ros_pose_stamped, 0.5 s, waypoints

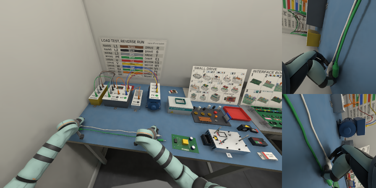R 395 -155 0, -14 -48 -86, 96 -28 0, 10, tips 15 23 90, 14 56 92, 6 37 62. L 526 370 0, 13 49 -86, -97 25 0, 9, tips 13 -24 90, 15 -55 91, 5 -36 62. Base. Head -7 36. Camera 130 -9 603, 75 -10 -66, -12 -99 1
right_pose: {position: {x: 0.3947, y: -0.1551, z: 0.0004}, orientation: {x: 0.773, y: 0.578, z: -0.208, w: 0.158}}
right_gripper: {position: 0.0105}
right_thumb: {thumb_x: 0.0146, thumb_y: 0.0235, thumb_z: 0.0903}
right_index: {index_x: 0.0143, index_y: 0.0562, index_z: 0.0916}
right_middle: {middle_x: 0.0056, middle_y: 0.0370, middle_z: 0.0622}
left_pose: {position: {x: 0.5263, y: 0.3703, z: 0.0000}, orientation: {x: -0.589, y: 0.764, z: 0.159, w: 0.209}}
left_gripper: {position: 0.0092}
left_thumb: {thumb_x: 0.0132, thumb_y: -0.0239, thumb_z: 0.0900}
left_index: {index_x: 0.0145, index_y: -0.0553, index_z: 0.0910}
left_middle: {middle_x: 0.0054, middle_y: -0.0362, middle_z: 0.0621}
base: {forward: 0.0000, left: 0.0000, turn_left: 0.000}
head: {pan: -0.121, tilt: 0.620}

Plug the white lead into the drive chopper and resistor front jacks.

right_pose: {position: {x: 0.3949, y: -0.1555, z: -0.0015}, orientation: {x: 0.772, y: 0.579, z: -0.209, w: 0.158}}
right_gripper: {position: 0.0101}
right_thumb: {thumb_x: 0.0136, thumb_y: 0.0234, thumb_z: 0.0903}
right_index: {index_x: 0.0143, index_y: 0.0551, index_z: 0.0915}
right_middle: {middle_x: 0.0055, middle_y: 0.0370, middle_z: 0.0624}
left_pose: {position: {x: 0.5263, y: 0.3703, z: -0.0024}, orientation: {x: -0.589, y: 0.764, z: 0.159, w: 0.209}}
left_gripper: {position: 0.0102}
left_thumb: {thumb_x: 0.0145, thumb_y: -0.0226, thumb_z: 0.0903}
left_index: {index_x: 0.0146, index_y: -0.0561, index_z: 0.0918}
left_middle: {middle_x: 0.0054, middle_y: -0.0361, middle_z: 0.0622}
base: {forward: -0.0001, left: 0.0000, turn_left: 0.000}
